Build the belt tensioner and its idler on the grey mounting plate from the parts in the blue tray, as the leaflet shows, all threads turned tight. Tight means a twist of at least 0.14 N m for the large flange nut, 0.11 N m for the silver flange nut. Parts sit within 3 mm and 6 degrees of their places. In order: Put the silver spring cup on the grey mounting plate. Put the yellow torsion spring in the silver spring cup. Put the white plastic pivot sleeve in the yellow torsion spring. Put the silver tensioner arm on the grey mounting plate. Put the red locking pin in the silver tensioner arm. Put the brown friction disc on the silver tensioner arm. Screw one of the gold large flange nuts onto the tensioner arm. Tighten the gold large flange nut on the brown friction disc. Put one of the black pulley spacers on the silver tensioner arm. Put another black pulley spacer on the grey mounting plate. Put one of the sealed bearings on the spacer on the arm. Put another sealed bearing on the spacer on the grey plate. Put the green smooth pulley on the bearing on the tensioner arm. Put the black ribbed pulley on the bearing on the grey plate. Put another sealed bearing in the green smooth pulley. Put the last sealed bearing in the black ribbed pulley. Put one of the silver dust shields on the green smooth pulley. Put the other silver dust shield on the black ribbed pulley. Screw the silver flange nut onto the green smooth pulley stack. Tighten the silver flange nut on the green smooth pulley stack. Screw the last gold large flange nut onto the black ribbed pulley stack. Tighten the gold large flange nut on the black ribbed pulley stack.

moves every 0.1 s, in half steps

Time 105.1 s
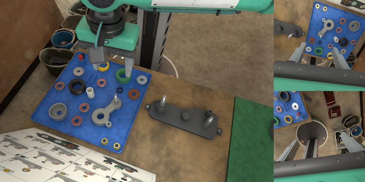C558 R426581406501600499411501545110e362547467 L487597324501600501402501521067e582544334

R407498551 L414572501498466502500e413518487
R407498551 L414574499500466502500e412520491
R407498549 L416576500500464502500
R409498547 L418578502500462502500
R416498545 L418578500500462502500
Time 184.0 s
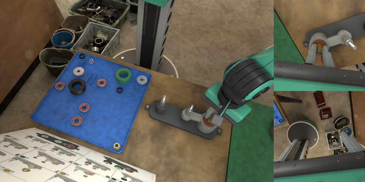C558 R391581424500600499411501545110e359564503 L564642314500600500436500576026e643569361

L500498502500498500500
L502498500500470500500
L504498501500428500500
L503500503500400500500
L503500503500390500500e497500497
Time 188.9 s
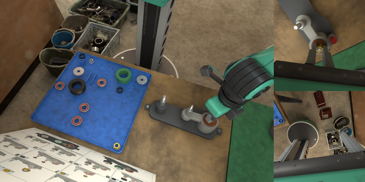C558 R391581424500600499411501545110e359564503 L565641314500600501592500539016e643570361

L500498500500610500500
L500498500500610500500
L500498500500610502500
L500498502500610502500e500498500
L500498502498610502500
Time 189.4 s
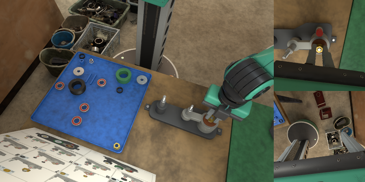C558 R391581424500600499410501545110e359564503 L565641314500600501582500443016e643569361

L500498502500610502500
L500498502500610500500
L498498502500610500500e495496495
L498498502500610502500
L498498502500610502500
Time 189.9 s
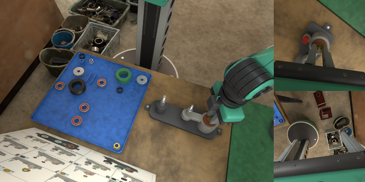C558 R391581424500600499410501545110e359564503 L565642314500600500495500400016e643569361

L498498502500610500500e498500498
L498498502500610500500
L497498503500610500500e497494497
L499498504500610500500
L499498504500610500500
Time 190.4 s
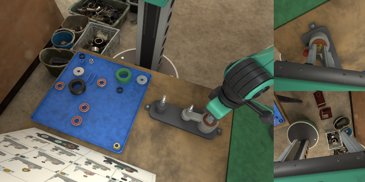C558 R391581424500600499411501545110e359564503 L565642314501600500413500451016e643569361

L499498504500610500500
L499498504500610500500e497494497
L499498504500608500500
L499498504500608500500
L499498504500610500500
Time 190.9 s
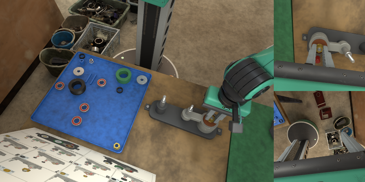C558 R391581424500600499411501545110e359564503 L565642314500600499411500547016e643569361

L499498504500600500500
L499498504500562500500
hold
hold
L501498504500500500510
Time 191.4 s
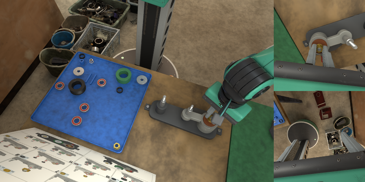C558 R391581424500600499411501545110e359564503 L565642314500600500435500576018e643570362

hold
L502498502500498500500
L500498500500470500500e493488494
L500500500500428500500
L500498502500400500500
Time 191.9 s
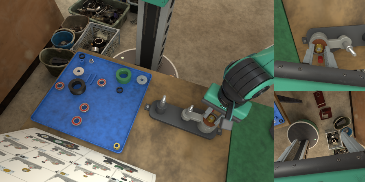C558 R391581424500600499411501545110e359564503 L564642314500600500413500550026e643569361

L502500502502392500500
L502498502500390500500
L502498502500390500500e497494497
L502498502500390500500
L500498500500390500500
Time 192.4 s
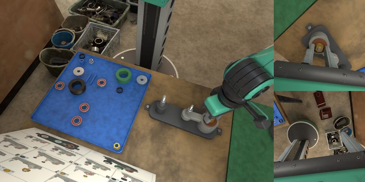C558 R391581424500600499411501545110e359564503 L565642314500600500412500453026e643569361

L502500502500390500500
L500498502500390500500
L502498502500390500500e497494497
L500498502500390500500
L500498502498392500500
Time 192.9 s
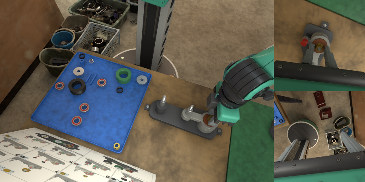C558 R391581424500600499411501545110e359564503 L564642314500600501492501400026e643569361

L502498502500392500500
L502498502500390502500e500500500
L502498502500390500500
L500498502500390500500
L500498500500390500500e497496497
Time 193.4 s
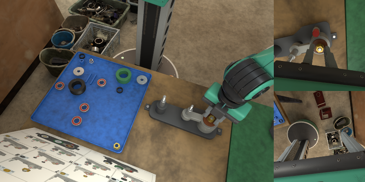C558 R391581424500600499411501545110e359564503 L564642314500600501580500440026e643570361

L500498500498390500500
L502498502500390500500
L502498502500392500500
L502498502500390500500e497494497
L500498502500390500500
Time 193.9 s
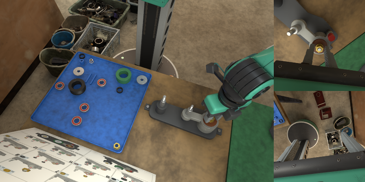C558 R391581424500600499411501545110e359564503 L565642314500600500593500536026e643569361

L500498502500390500500
L502500502500390500500
L502498502500392500500
L502498502500418500500e497494497
L500498502500462500500
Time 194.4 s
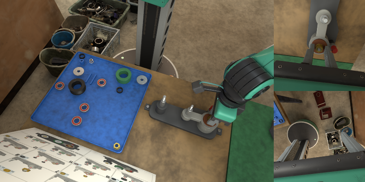C558 R391581424500600499411501545110e359564503 L565642314500600500534500594026e643569362

hold
hold
L502500500500500500474
hold
L502498502
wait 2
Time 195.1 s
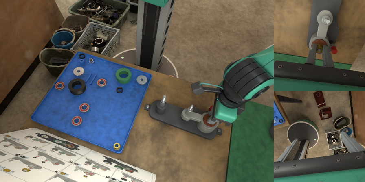C558 R391581424500600499411501545110e359564503 L564642314500600500533500595016e643569361

L502498502500528500500
L502498502500572500500
L502498500500600500500
L502498500500608500500e498498498
L502498500500610500500
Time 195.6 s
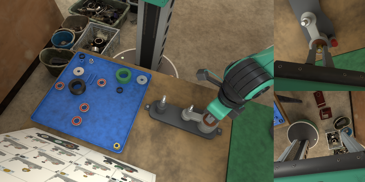C558 R391581424500600499411501545110e359564503 L565642314500600500582500557016e643569361

L502498500500610500500
L502498500500610500500e497496497
L500498500498610500500
L500498500498610500500
L500498500500610500500
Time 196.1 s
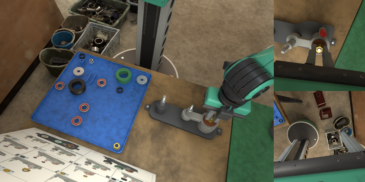C558 R391581424500600499411501545110e359564503 L565642314500600500592500461016e643569361

L500498500500610500500e498496498
L500498500500610502500
L500498500500610502500
L500498502500610500500e498500498
L498498502500610500500
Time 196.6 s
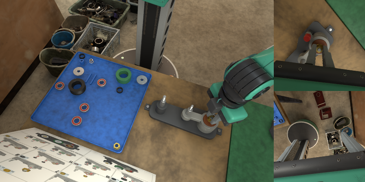C558 R391581424500600499411501545110e359564503 L565642314501600500516500401016e643570361

L498498502500610502500e497496497
L498498502500610502500
L500498502500610500500
L499498504500610500500
L499498504500610500500e497496497
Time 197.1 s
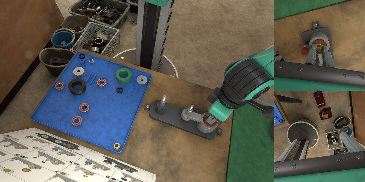C558 R391581424500600499411501545110e359564503 L565642314500600500425500434016e643570361

L499498504500610500500
L499498504500612500500
L499498504500610500500
L499498504500610500500e497494497
L499498504500610500500
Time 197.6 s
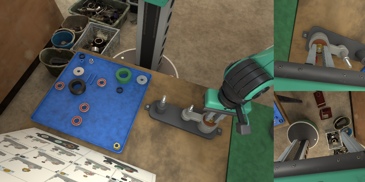C558 R391581424500600499411501545110e359564503 L565642314500600500404500529016e643570361

L501498504500610500500
L501498504500582500500
L501498504500540500500
hold
hold
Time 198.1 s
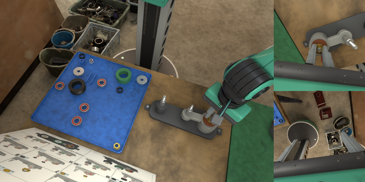C558 R391581424500600499411501545110e359564503 L565642314500600500436500577016e643570362

L502498502500498500510
hold
L502498502
L502498502500472500500
L500498502500428500500e493492494
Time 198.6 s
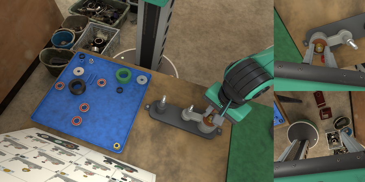C558 R391581424500600499411501545110e359564503 L565642314500600500430500571026e643570362

L500498502500400500500
L500498502500392500500
L502500502500390500500
L502500500500390500500
L502498500500390500500e498498498
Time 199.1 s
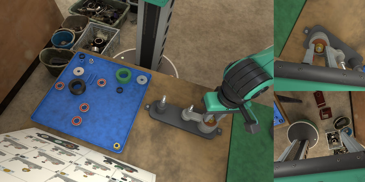C558 R391581424500600499411501545110e359564503 L565642314500600500401500483026e643570361

L502498502500390500500
L500498502500390500500
L500498502500390502500e500496500
L500498502500390502500
L502498502500392500500
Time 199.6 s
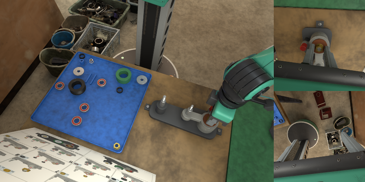C558 R391581424500600499411501545110e359564503 L565642314500600500462500407026e643569361

L502500502500390500500
L502498502500390500500e497498497
L502498502500390500500
L500498502500390500500
L500498502500390500500e497496497
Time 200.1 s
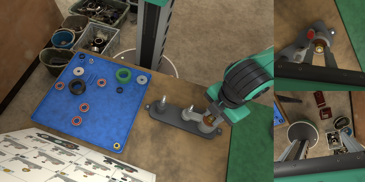C558 R391581424500600499411501545110e359564503 L565642314500600500558500419026e643570361

L502498502500390500500
L500498500500390500500
L502500502500392500500e497496497
L502498502500390500500
L500496502500390500500
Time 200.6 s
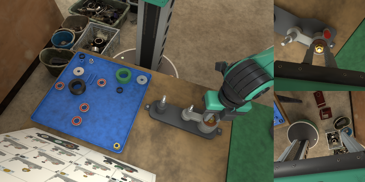C558 R391581424500600499411501545110e359564503 L565642314500600500600500505026e643569361

L500498502500390500500
L502500500500390498500e495498495
L502500502500390498500
L500498502500390500500
L502498502500418500500e497496497
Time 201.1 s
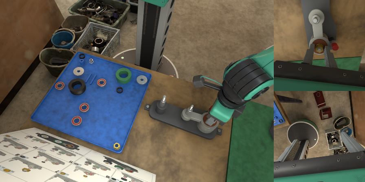C558 R391581424500600499411501545110e359564503 L565642314500600500549500587026e643570361

L502498502500462500500
hold
L500498502
L500498500500500500474
hold
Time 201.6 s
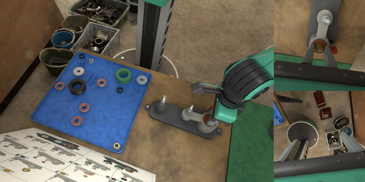C558 R391581424500600499411501545110e359564503 L565642314500600500533500594026e643569361

hold
hold
hold
hold
hold
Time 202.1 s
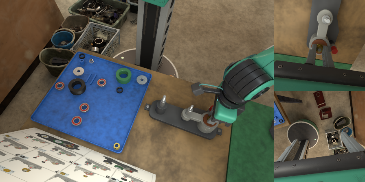C558 R391581424500600499411501545110e359564503 L565642314500600501533499594016e643569361

L502498502498528500500
L502498502498572500500
L502498502500602500500
L500498502500608500500e498498498
L500498502500610500500
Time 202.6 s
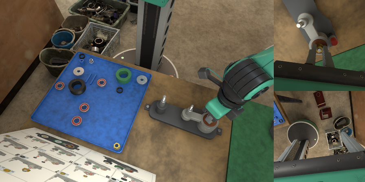C558 R391580424500600499411501545110e359564503 L565642314500600500588500548016e643570361

L500498502500610500500
L500498502500610500500e497494497
L500498502500610500500
L500498502500610500500
L500498502500610500500
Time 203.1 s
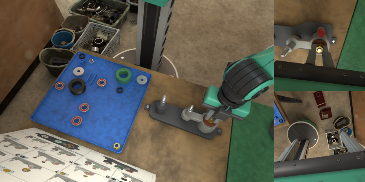C558 R391581424500600499411501545110e359564503 L565642314500600500587500451016e643569361

L500498502500608500500
L500498502500610500500e497494497
L500498502500610500500
L500498502500610500500
L500498502500610500500
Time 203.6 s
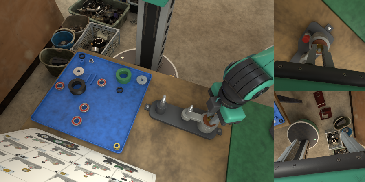C558 R391581424500600499411501545110e359564503 L565642314500600500505500400016e643569361

L500498502500610500500e497494497
L500498502500610500500
L500498502500610500500
L500498502500610500500
L500498502500610500500
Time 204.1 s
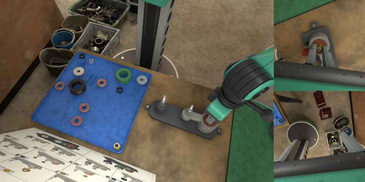C558 R391581424500600499411501545110e359564503 L565642314500600500418500443016e643570361

L500498502500610500500e497496497
L500498502500610500500
L500498502500610500500
L500498502500610500500
L500498502500610500500e498494498
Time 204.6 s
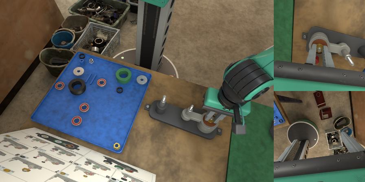C558 R391581424500600499411501545110e359564503 L565642314500600500408500539016e643570361

L500498502500608500500
L500498502500580500500
L500498502500538500500
hold
hold
